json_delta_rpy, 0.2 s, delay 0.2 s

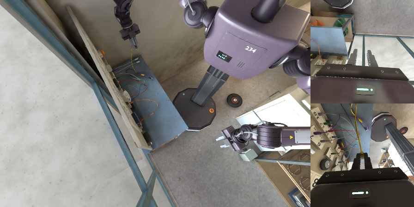R 182 -540 347, 18 38 -91, -91 41 -1, 11. L 407 196 284, 26 -14 -96, 48 88 0, 30. Base. Camera 632 -44 1125, -24 -21 -95, -56 83 -4

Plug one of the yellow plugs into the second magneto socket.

{"right": {"position": {"x": 11.7, "y": 9.7, "z": 40.8}, "rotation": {"roll": 6.1, "pitch": -3.2, "yaw": -2.7}, "grip": 0.00}}
